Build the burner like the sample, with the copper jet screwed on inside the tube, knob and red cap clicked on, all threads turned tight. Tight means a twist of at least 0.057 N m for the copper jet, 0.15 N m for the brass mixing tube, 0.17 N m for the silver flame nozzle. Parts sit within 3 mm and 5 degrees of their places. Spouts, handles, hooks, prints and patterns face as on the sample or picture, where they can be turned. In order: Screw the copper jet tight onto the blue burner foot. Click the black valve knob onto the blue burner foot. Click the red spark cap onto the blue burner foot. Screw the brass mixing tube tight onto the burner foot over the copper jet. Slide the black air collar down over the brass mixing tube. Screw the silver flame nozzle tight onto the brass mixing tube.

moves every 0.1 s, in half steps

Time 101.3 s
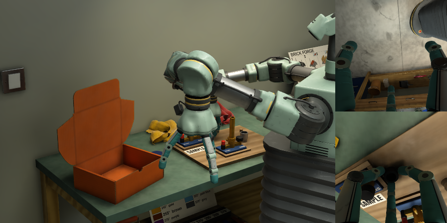C520 R550723794500600500589500455030t500477647i521512646m481512647e619651792 L522648561500600500554500584142t500582647i571459647m429459647e518606628

R504498498500498500500t500505500i496498500m505497500
R504498498500496500500t500501500i496497500m501499500
R504492498t500504498i496497498m506496497
R503466500t500508496i491494495m511493494
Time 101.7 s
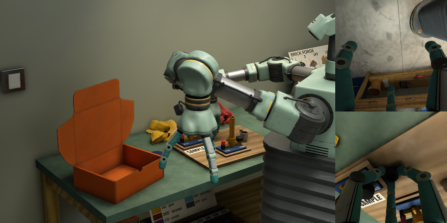C520 R550722794500600500590500457027t500479647i519511647m482510647e619650792 L522648561500600500554500584142t500582647i571459647m429459647e518606628

R503432497500496500500t500510495i489494494m513493493
R507394493501482501500
R514372483500466500500
R526368470500446500500
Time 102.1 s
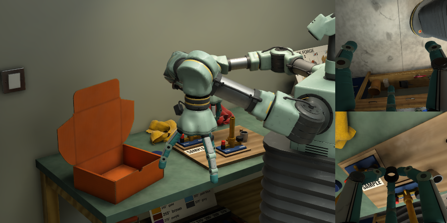C520 R550707793500600500594500465025t500480646i519511646m483510646e621641793 L522648562500600500554500584142t500582647i571459647m429459647e518606628

R536376454500432500500t500509497
R549396436500422500500
R559412423499420499500t500510496i487492494m514492493
R570436409499420499500
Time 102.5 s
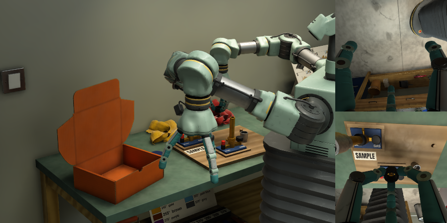C520 R559686781500600500599500516025t500480646i519511646m483510646e628628795 L522648561500600500554500584142t500582647i571459647m429459647e518606628

R573456406499422499500
R563482419499422499500
R548500441499422499500
R526510467499432499500
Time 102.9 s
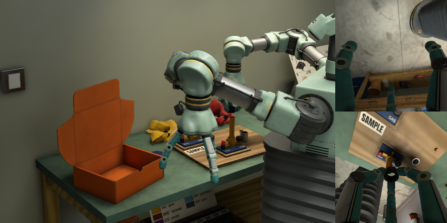C520 R569683768500600500580500560025t500480646i519511646m483510646e634623796 L523648561500600500554500584142t500582647i571459647m429459647e518606628

R512510484500444500500
R503506497500466500500
hold
hold
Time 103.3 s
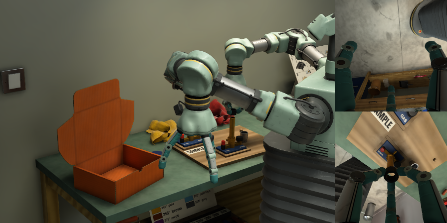C520 R570685767500600500566500575025t500480646i519511646m483510646e634623796 L522648561500600500554500584142t500582647i571459647m429459647e518606628

hold
R504498498
R504498496
hold
R504502496
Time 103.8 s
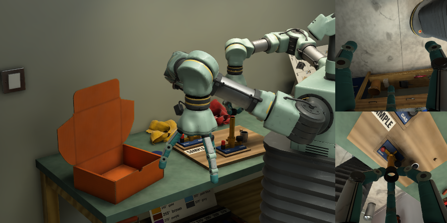C520 R570685766500600500566500575025t500480646i519511646m483510646e634623796 L522648561500600500554500584142t500582647i571459647m429459647e518606628

R503508497
R504512498
R503512500
R503510500
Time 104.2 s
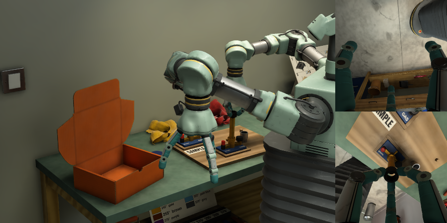C520 R570687766500600500566500575025t500480646i519511646m483510646e634624796 L522648561500600500554500584142t500582647i571459647m429459647e518606628

R503508500
R503508500
R503506500
R503504500
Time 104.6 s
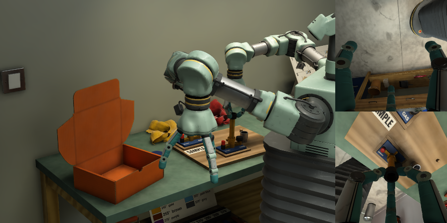C520 R570689766500600500566500575025t500480646i519511646m483510646e634625797 L522648561500600500554500584142t500582647i571459647m429459647e518606628

hold
hold
hold
R503512500
R503528500
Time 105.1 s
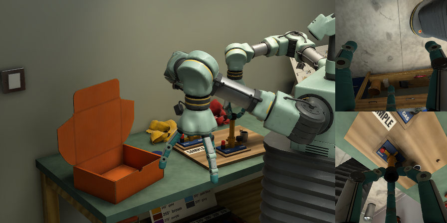C520 R570690766500600500566500575025t500480646i519511646m483510646e634626797 L522648561500600500554500584142t500582647i571459647m429459647e518606628

R503546500
R501556499
R503562500
R501564499
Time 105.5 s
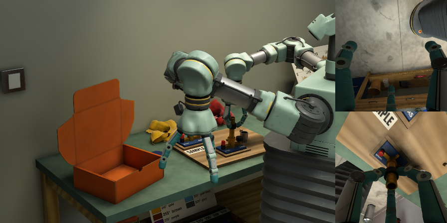C520 R570699766500600500566500575025t500480646i519511646m483510646e633631797 L522648561500600500554500584142t500582647i571459647m429459647e518606628

R503556500
R503544500
R503528500
R503516500
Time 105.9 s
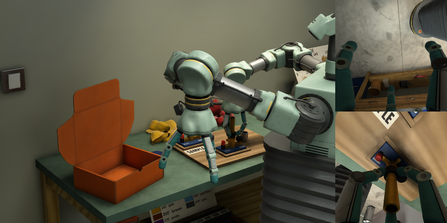C520 R570708766500600500566500575025t500480646i519511646m483510646e632637797 L522648561500600500554500584142t500582647i571459647m429459647e518606628

hold
hold
hold
Rt500508497i491494496m510494496
R503498500500498500500t500503499i497498499m503498499
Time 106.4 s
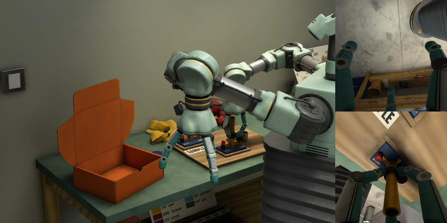C520 R570709766500600500566500575026t500480646i519511646m483510647e632637797 L522648561500600500554500584142t500582647i571459647m429459647e518606628

Rt500499500i501500500m499500500
R503494500500496500500t500498500i502501500m498501500
R503468500500490500500t500497500i503502500m498502500
R503436500500482500500t500496500i503502500m497502500
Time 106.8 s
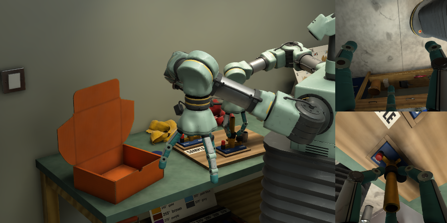C520 R570706766500600500563500578031t500476647i521512646m480512647e632636797 L522648561500600500554500584142t500582647i571459647m429459647e518606628

R504398501500474500500t500492500i506504500m492504500
R506378506500468500500i505503500
R513378515500466500500
R520396525500464500500
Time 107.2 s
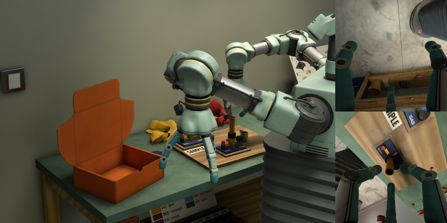C520 R571689767500600500549500587045t500469647i526515646m474515647e635624797 L522648561500600500554500584142t500582647i571459647m429459647e518606628

R528438537500464500500
R534480549500464500500
R541530558499464499500
R544564564500464500500
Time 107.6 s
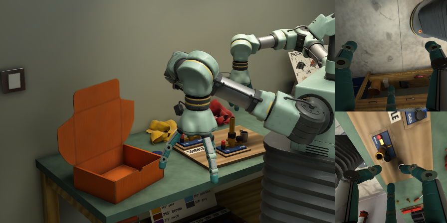C520 R577684776500600500526500597046t500469647i527516646m473515647e643621798 L522648561500600500554500584142t500582647i571459647m429459647e518606628

R546592565500464500500
R543604563500462500500
R538604553500462500500
R531592540500464500500
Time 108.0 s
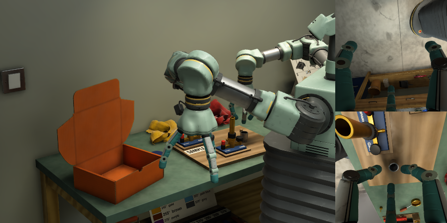C520 R584702787500600500503500600046t500469647i527516646m473515647e652630801 L523648562500600500554500584142t500582647i571459647m429459647e518606628

R519566524501470501500
R510540512501476501500
R503518503501484501500
hold
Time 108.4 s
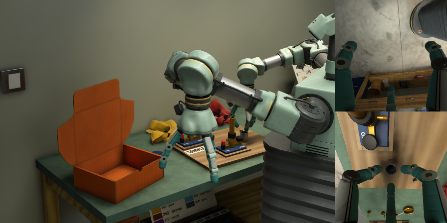C520 R586710790500600500489500599046t500469647i527516646m473515647e654634801 L523648562500600500554500584142t500582647i571459647m429459647e518606628

hold
hold
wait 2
R501520499
R501542499499500499500
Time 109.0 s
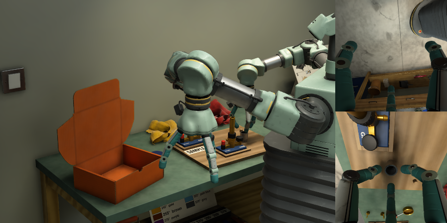C520 R586712789500600500489500599046t500469647i527516646m473515647e654635801 L523648561500600500554500584142t500582647i571459647m429459647e518606628

R501548499
R501534499
hold
hold
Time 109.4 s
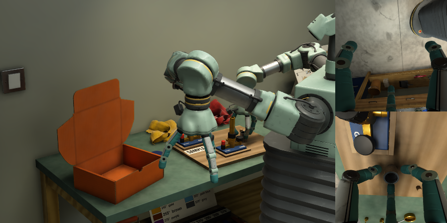C520 R586718789501600499489501599046t500469647i527516646m473515647e652638802 L522648562500600500554500584142t500582647i571459647m429459647e518606628

R501498499
hold
hold
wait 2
R503498500t500505500i496497500m505497500
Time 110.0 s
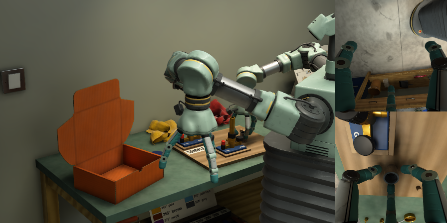C520 R585718789501600499489501599046t500469647i527516646m473515647e652639802 L522648562500600500554500584142t500582647i571459647m429459647e518606628

R503498500500498500500
Rt500505500m505497500
R503498500500496500500t500505500i496498500m505497500
Rt500505500i496498500m505497500
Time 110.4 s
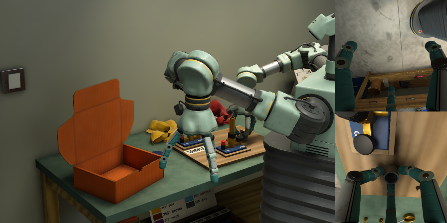C520 R586718789501600499488501599034t500475647i523513646m478512647e652639802 L523648562500600500554500584142t500582647i571459647m429459647e518606628

R501498499501496501500t500505500i496498500m505497500
Rt500503500i496498500m501500499
R501498499500496500500t500502499i499499499m503498498
R503498500t500506497i493496496m509494495
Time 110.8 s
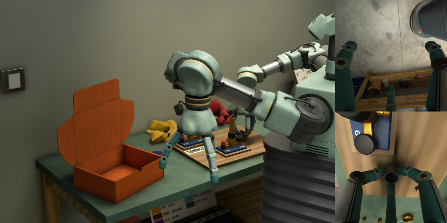C520 R586718789500600500485500599029t500478647i520512647m480511647e652638802 L523648561500600500554500584142t500582647i571459647m429459647e518606628

R503492500500494500500t500510495i488493494m515491493
R501466499500486500500m513492494
R500434497501474501500t500509496
R498398493500458500500
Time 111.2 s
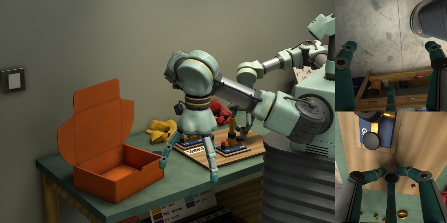C520 R585712789500600500475500597027t500479646i519511646m482511646e653636801 L522648562500600500554500584142t500582647i571459647m429459647e518606628

R494376486500448500500i488493495m513492494
R487370473500442500500t500511496i486492494m515491493
R478376462500440500500t500512495i485492493m516490492
R467392447500440500500i484491492m517490491
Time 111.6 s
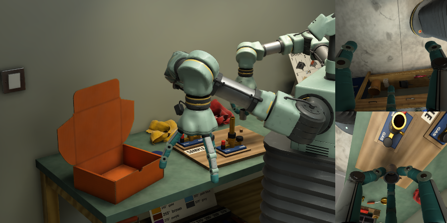C520 R583690785500600500443500582027t500479646i519511646m482511646e652624800 L523648562500600500554500584142t500582647i571459647m429459647e518606628

R457406435500438500500t500513494
R448430421500440500500
R445452415500440500500
R456478428500440500500
